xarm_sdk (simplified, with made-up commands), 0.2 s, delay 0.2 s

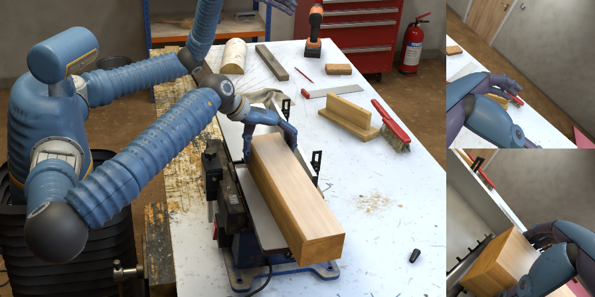R 612 -392 266, 18 -5 -98, 98 11 18, 92, tips 15 -13 142, 23 93 142, 6 94 143, -10 96 138. L 759 114 484, 46 -86 -22, -80 -51 33, 116, tips 15 27 139, 23 -111 142, 6 -111 142, -11 -112 137. Camera 317 -1526 1037, 13 83 -55, 99 -16 0
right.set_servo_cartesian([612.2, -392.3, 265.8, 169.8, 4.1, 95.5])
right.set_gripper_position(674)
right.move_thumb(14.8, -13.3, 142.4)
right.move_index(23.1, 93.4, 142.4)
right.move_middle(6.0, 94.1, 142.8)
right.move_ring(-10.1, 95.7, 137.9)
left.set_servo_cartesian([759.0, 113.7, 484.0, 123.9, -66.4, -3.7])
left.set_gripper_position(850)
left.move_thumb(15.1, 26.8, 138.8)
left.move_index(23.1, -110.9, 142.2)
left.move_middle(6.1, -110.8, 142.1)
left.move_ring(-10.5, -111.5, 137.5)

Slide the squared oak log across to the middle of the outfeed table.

right.set_servo_cartesian([611.5, -364.3, 269.6, 170.0, 4.5, 94.9])
right.set_gripper_position(565)
right.move_thumb(14.8, 19.7, 143.4)
right.move_index(21.6, 64.6, 139.2)
right.move_middle(5.9, 75.7, 140.1)
right.move_ring(-9.8, 88.1, 137.8)
left.set_servo_cartesian([758.8, 113.5, 484.0, 123.8, -66.5, -3.6])
